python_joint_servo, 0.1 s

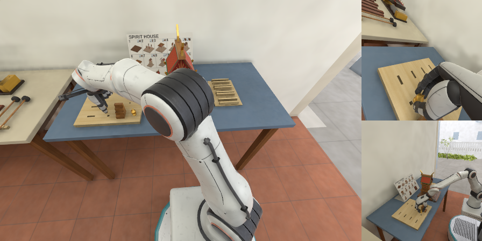R joints -46 27 84 -28 39 18, 576 519 66, 0 0 -100, 86 50 0, 16, tips 22 46 177, 34 84 178, 8 83 177, -14 61 80, -31 59 72. Torso joints 354. Base. Head -4 51. Camera 17 153 615, 63 -5 -78, -7 -100 0
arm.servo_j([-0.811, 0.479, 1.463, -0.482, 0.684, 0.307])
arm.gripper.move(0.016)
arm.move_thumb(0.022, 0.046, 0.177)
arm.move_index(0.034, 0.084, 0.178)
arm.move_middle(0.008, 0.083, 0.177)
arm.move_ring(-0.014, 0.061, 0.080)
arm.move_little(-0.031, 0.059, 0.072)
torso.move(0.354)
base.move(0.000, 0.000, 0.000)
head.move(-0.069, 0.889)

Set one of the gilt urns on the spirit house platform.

arm.servo_j([-0.814, 0.460, 1.459, -0.508, 0.721, 0.330])
arm.gripper.move(0.001)
arm.move_thumb(0.023, 0.060, 0.172)
arm.move_index(0.033, 0.076, 0.175)
arm.move_middle(0.009, 0.077, 0.174)
arm.move_little(-0.030, 0.059, 0.073)
